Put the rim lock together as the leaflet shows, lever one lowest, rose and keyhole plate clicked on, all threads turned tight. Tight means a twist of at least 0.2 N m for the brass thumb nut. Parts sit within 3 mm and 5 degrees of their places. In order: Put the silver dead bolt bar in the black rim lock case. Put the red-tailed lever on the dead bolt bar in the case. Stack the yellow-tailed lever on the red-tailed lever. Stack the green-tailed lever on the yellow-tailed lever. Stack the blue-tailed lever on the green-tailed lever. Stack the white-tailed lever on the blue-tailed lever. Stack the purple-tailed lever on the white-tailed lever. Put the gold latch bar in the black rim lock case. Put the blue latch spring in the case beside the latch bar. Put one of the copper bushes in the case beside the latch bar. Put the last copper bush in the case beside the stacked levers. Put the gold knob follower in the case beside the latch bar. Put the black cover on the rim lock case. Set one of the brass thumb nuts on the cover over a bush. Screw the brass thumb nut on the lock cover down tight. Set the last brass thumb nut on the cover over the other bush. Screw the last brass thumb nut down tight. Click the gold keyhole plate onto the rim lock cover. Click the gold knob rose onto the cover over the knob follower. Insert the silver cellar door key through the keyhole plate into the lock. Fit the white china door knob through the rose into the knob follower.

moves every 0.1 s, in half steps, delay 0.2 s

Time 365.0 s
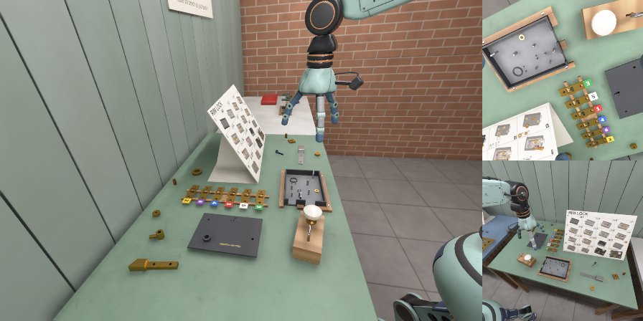C529 R546554392500600500410501456142t500418647i571541647m429541647e621475353

hold
B501500503
B504499510
B509498521
B514498531
B518497541
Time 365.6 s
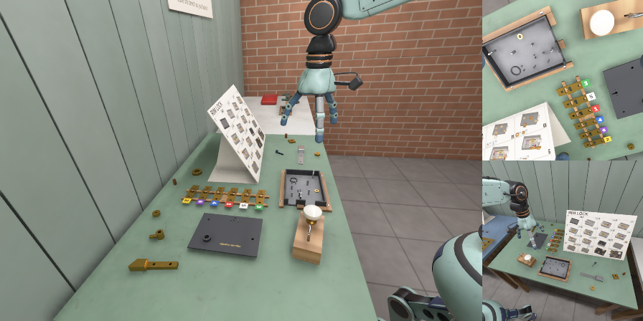C529 R544554390500600501411501454142t500418647i571541647m429541647e621475354

B522496549
B526496557
B529496564
B531496570
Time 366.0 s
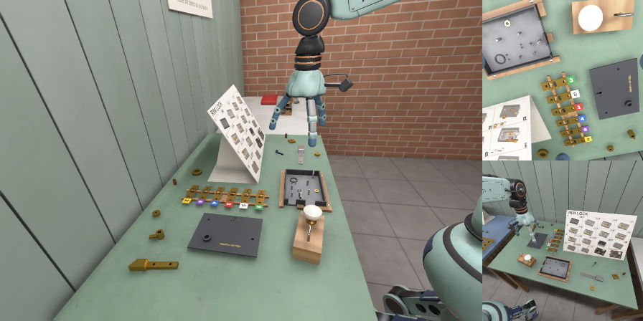C529 R534554384500600501419501441142t500418647i571541647m429541647e615475359

B532496575
B534496578
B535496580
B535495580
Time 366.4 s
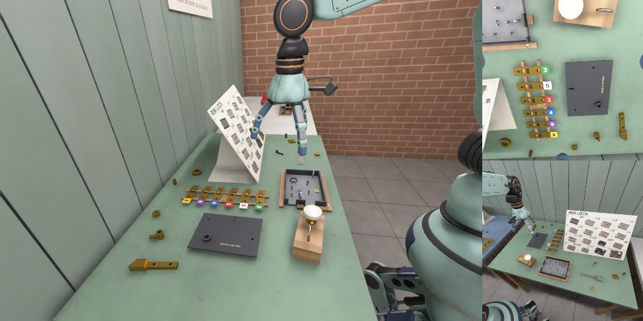C529 R522554372500600501434501425142t500418647i571541647m429541647e606475366

B535495579
B534496576
B532496571
B530496568
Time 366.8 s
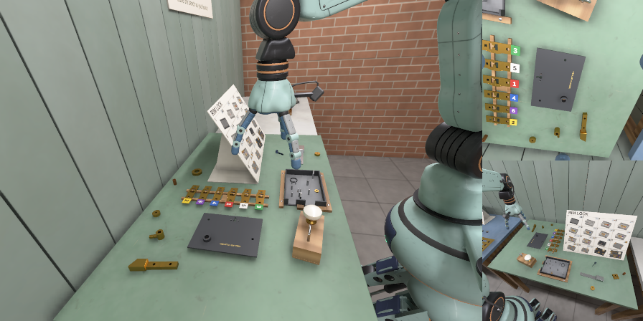C529 R512554359500600501451501413142t500418647i571541647m429541647e598475369

B527496561
B523497554
B519497545
B515497536
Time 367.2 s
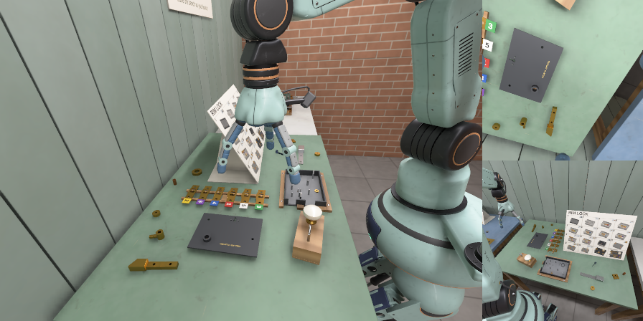C529 R506554344500600501469501405142t500418647i571541647m429541647e587475371

B511498526
B507499516
hold
hold
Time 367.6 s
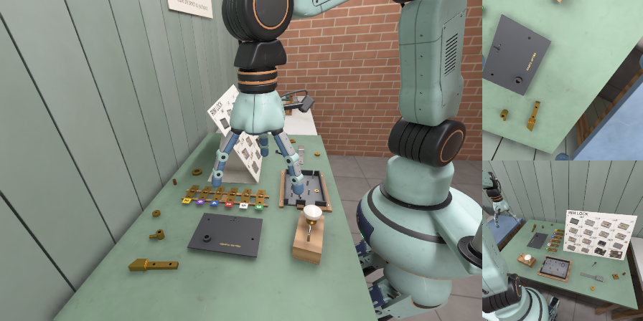C529 R504554336500600501479501402142t500418647i571541647m429541647e581475371

hold
hold
hold
hold
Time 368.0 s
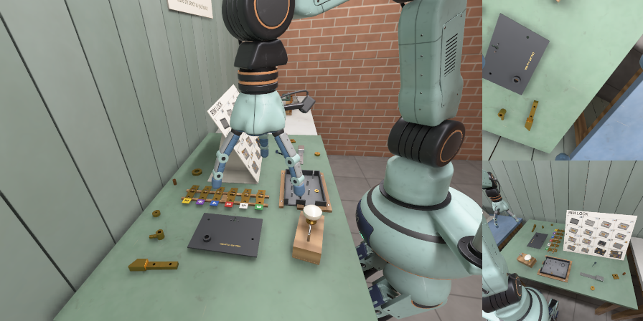C529 R504554336500600501479501402142t500418647i571541647m429541647e582475372

hold
R504504511500510500500t500507500i494497500m506497500
R509508525500520502500t500512500i490494500m510494500
R517512543501536504500t500511500i490494500m510494500
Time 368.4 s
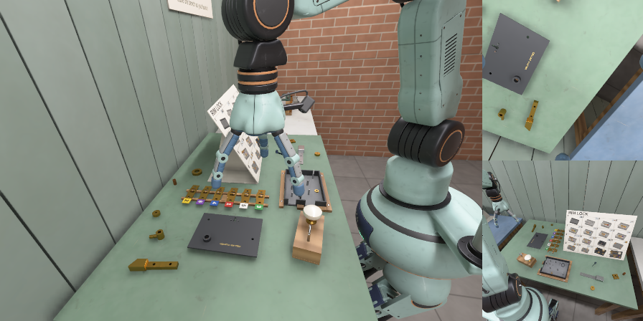C529 R504554336500600501479501402142t500419647i570541647m430541647e581475372

R523516561501550504500t500509499i491495499m509495499
R528522576499562506500t500506500i491495500m509495500
R532526585499568506500t500505500i490495500m510495500
R535526589499572506500t500505500i490494500m510494500
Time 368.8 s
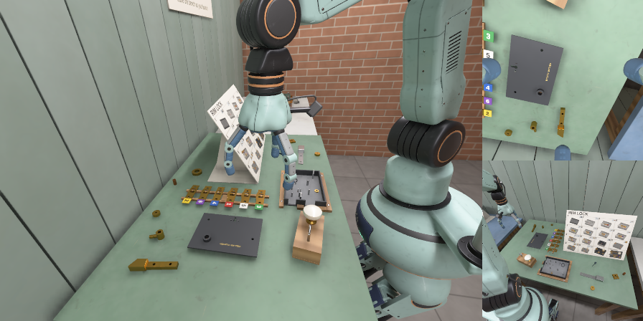C529 R508557347497600501450500413116t500433647i557533647m443533647e587473375

R535526589497574507500t500507500i490494500m510494500
R533526589497574507500t500508500i490494500m510494500
R533526589497572507500t500508500i490494500m510494500
R533526589498572509500t500508500i490494500m510494500
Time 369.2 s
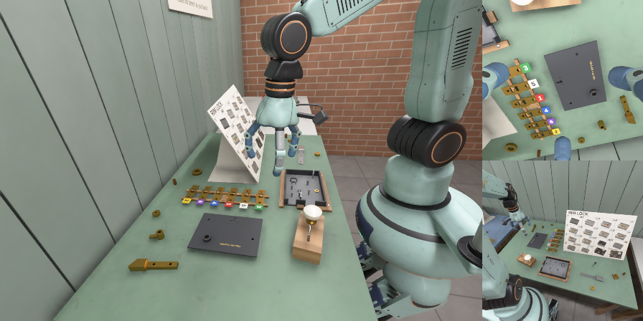C529 R516564368492600502409493458090t500442647i544525647m456525647e601470381

R535526589496574509500t500509500i496497500m504497500
R533526589493572507500t500508500i495497500m505497500
R533528589493572507500t500511500
R533528589493572507500t500503500i494497499m506497499
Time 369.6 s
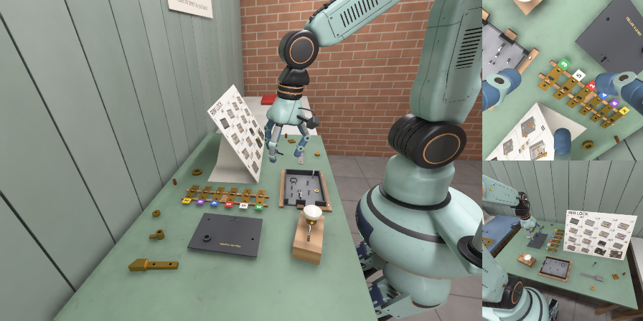C529 R524570388487599502402487513070t500453647i535520647m465520647e609469380

R533526589493572507500t500511498i484491495m516491495
R533526591491572508500t500503499i497499499m503499499
R533528591489572508500t500502500i505503501m495503501
R533528591489574508500t500499501
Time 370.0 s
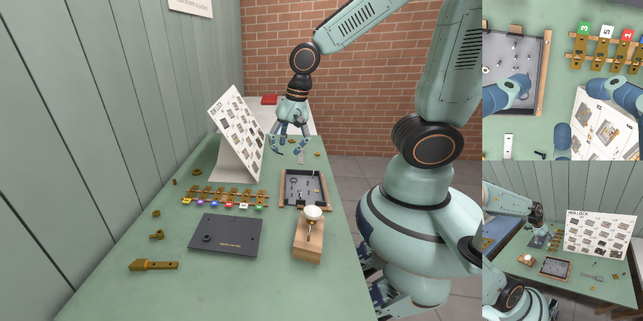C529 R531575407483598504424484562046t500463646i524514644m476514644e611469378

R533528589489572508500
R535528591488572511500
R535528591488570511500
R533526591487570509500
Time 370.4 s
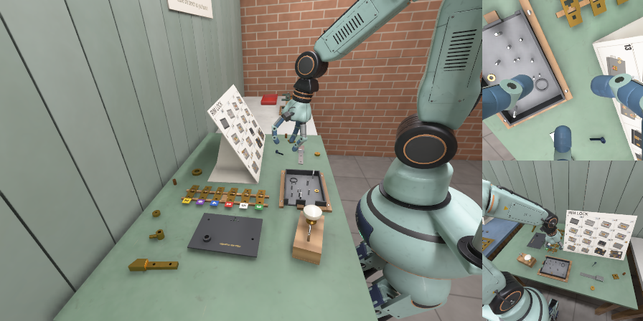C529 R537581424478598504463488592059t500462647i532519646m468519646e607469377

R531526590486570509500
R531528592484570509500
R533530591484570509500
R533530591482570510500
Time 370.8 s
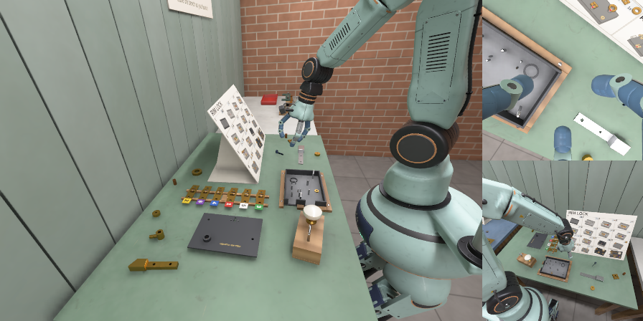C529 R544586444474596506516498599060t500462647i533519646m467519646e599470384

R533528589482570512500
R533528591482570512500
R533528589480570510500
R531528590478570511500
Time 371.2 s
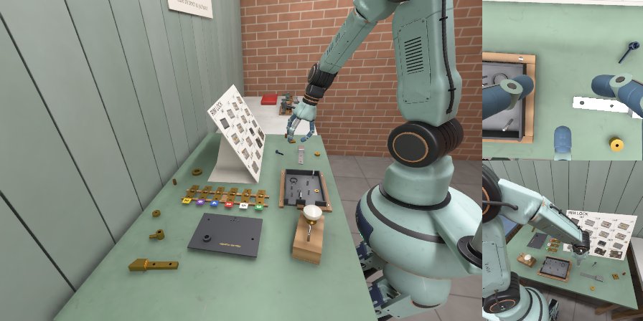C529 R552593463469595507563515576060t500462647i533519646m467519646e593473398

R533528591478570513500
R533528591478568513500
R532528587478566513500
R529532582478562511500
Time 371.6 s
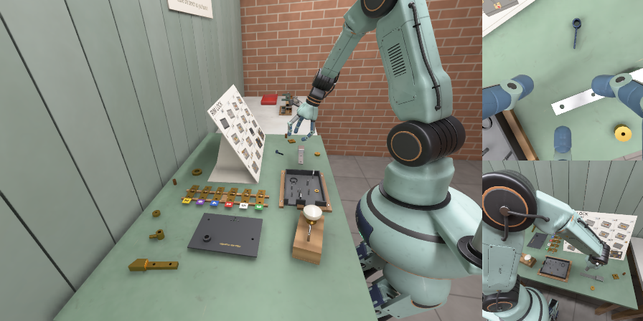C529 R559599483465593508590532530060t500462647i533519646m467519646e592479414

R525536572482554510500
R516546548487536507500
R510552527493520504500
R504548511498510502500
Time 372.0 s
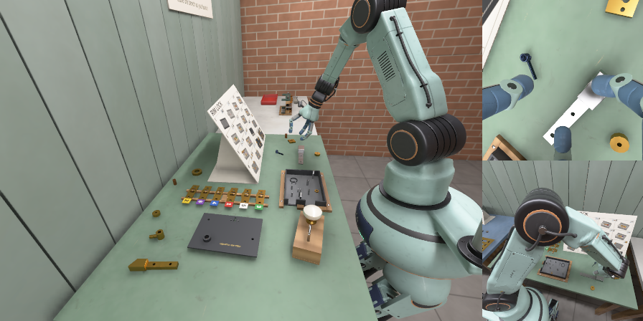C529 R565606500461592509590540485060t500462647i533519646m467519646e593487430

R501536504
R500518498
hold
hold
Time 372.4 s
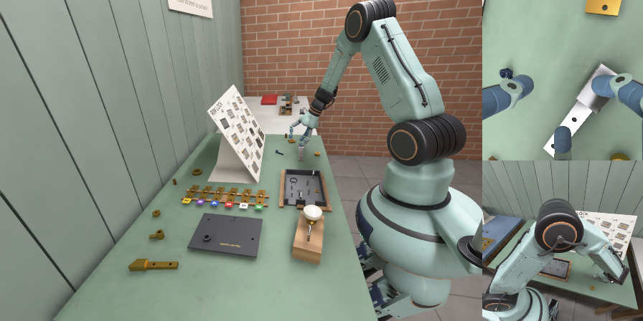C529 R566615502460591510588541478060t500462647i533519646m467519646e593493438

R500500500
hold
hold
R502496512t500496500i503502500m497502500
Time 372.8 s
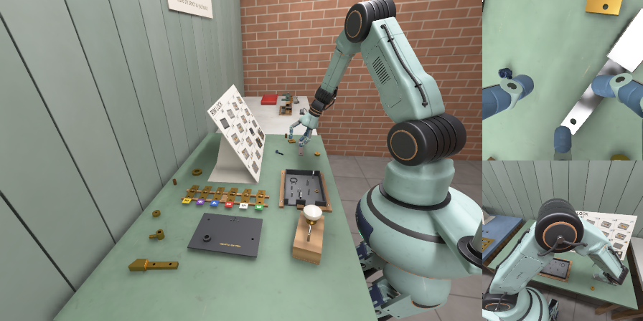C529 R566615502460591510588541478060t500462647i533519646m467519646e593493438

R507490525
R515482542t500497500
R519478555500498498500
R521478561
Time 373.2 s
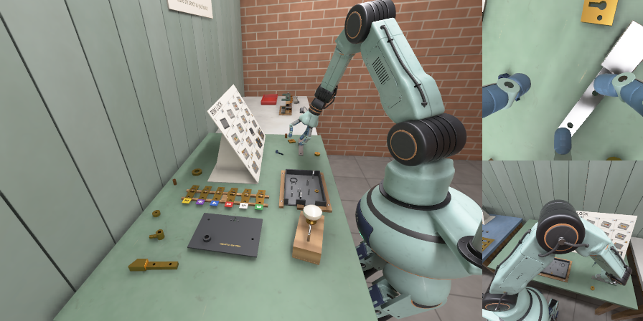C529 R567613507460591510588541478066t500458647i535521646m465521646e594494440

R520484557
R515502544
R508522527
R503528514
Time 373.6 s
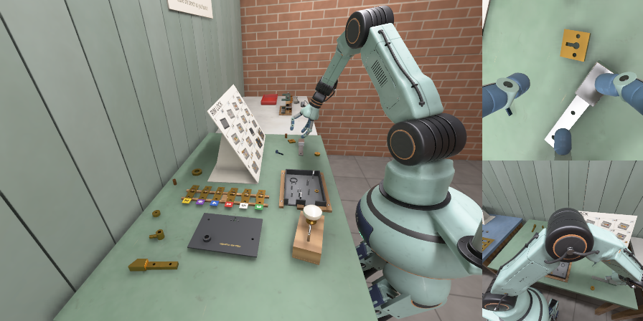C529 R571610518461592509589540479067t500458647i535521646m465521646e597498444

R503526504
R500514500
hold
hold
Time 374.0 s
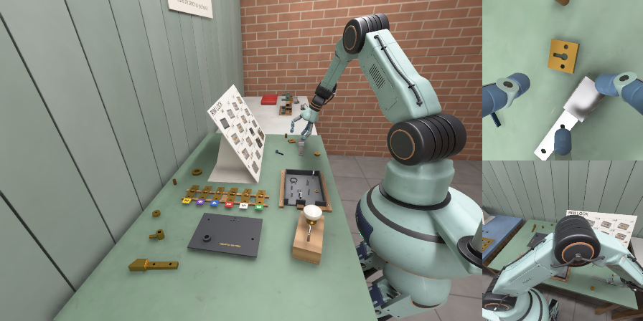C529 R572615520461592509589540478067t500458647i535521646m464521646e597502448

hold
R502510500
R502522498
R502526498
R502526498500502502500t500506500i495497500m505497500
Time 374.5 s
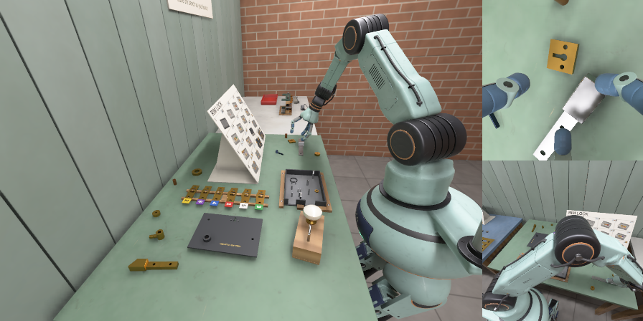C529 R572617520461592510589540479067t500458647i535521646m464521646e597503449

R500524500t500512500i490494500m510494500
R500518500t500512500i490494500m510494500
R500510500t500500499i498499499m501499499
Rt500501498i492497497m507497497
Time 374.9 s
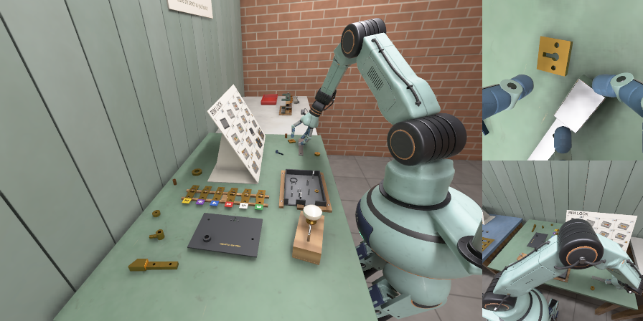C529 R572622520460591510589541478057t500464647i532518647m469518646e597505451

Rt500506496i484493494m515493494
Rt500511496i480491493m518491493
hold
Ri482494494m518494494
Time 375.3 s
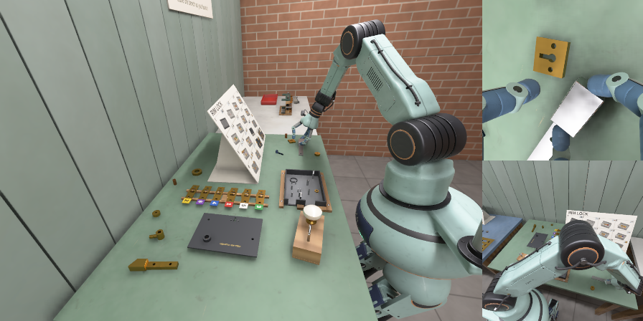C529 R572623520460591510589541478047t500472644i531514645m470514645e597506451

Rt500501500
R500498500
hold
hold
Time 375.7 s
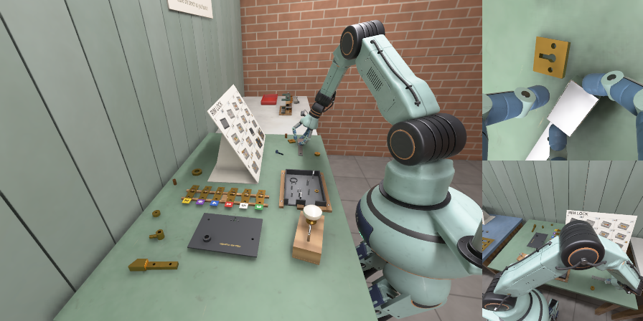C529 R572623520460591510589541478042t500478642i530511645m470511645e597506451

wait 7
R500488500
R500478500
R500474498
R500474498
R500482500
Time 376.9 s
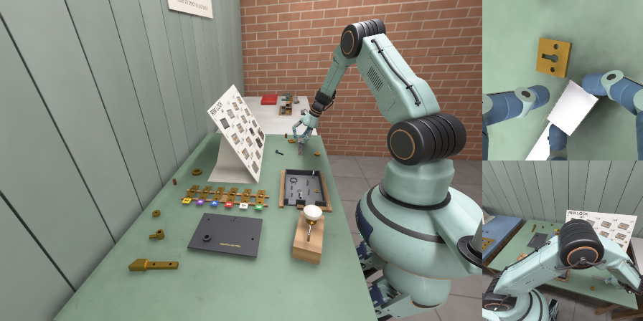C529 R572621520460591510589541478042t500478642i530510645m470512645e597505450

hold
hold
R502498500
hold
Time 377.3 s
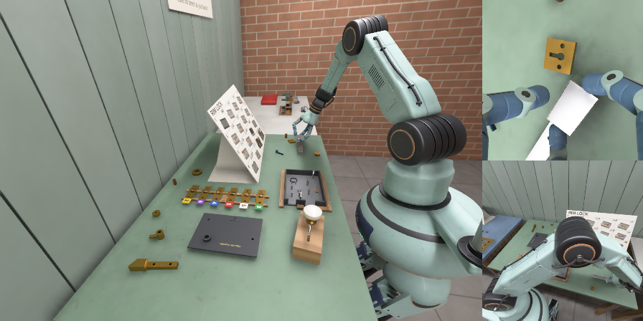C529 R572618520460591510589541478042t500478642i530510645m470512645e597503449

hold
R500498500
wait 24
R500482498500498500500
R499466494502496498500
R498456478505486495500
